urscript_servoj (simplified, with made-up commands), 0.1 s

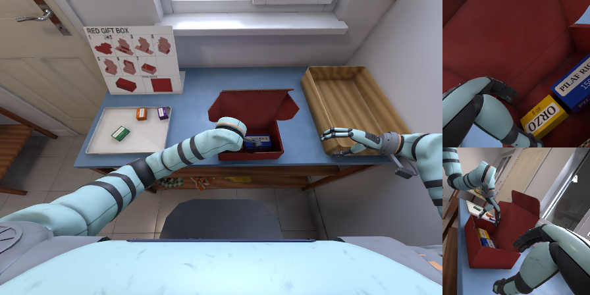R joints -12 57 18 104 147 -81 -36, 350 -363 904, 6 54 -84, 58 67 47, 59, tips 13 3 104, 18 75 105, 4 76 105. L joints 44 9 -53 109 48 -129 116, 421 -42 849, 1 -7 -100, -100 -4 0, 74, tips 13 4 104, 18 -83 105, 3 -82 105. Torso joints 237. Base. Head 0 56. Camera 129 -3 1341, 44 0 -90, 0 -100 0
right: servoj([-0.2070, 1.0031, 0.3124, 1.8212, 2.5689, -1.4205, -0.6239])
right: rq_move(67)
right: set_thumb([0.013, 0.003, 0.104])
right: set_index([0.018, 0.075, 0.105])
right: set_middle([0.004, 0.076, 0.105])
left: servoj([0.7624, 0.1650, -0.9223, 1.9084, 0.8314, -2.2496, 2.0186])
left: rq_move(20)
left: set_thumb([0.013, 0.004, 0.104])
left: set_index([0.018, -0.083, 0.105])
left: set_middle([0.003, -0.082, 0.105])
set_torso([0.237])
set_base([0.000, 0.000, 0.0000])
set_head([0.0010, 0.9768])

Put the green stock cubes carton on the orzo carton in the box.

right: servoj([-0.2082, 1.0042, 0.3140, 1.8245, 2.5682, -1.4188, -0.6222])
right: rq_move(68)
right: set_thumb([0.013, 0.004, 0.104])
right: set_index([0.018, 0.075, 0.106])
right: set_middle([0.004, 0.075, 0.105])
left: servoj([0.6535, 0.1605, -0.8417, 2.0685, 0.8877, -2.4598, 2.0657])
left: set_thumb([0.013, 0.003, 0.104])
set_base([0.000, 0.000, 0.0001])
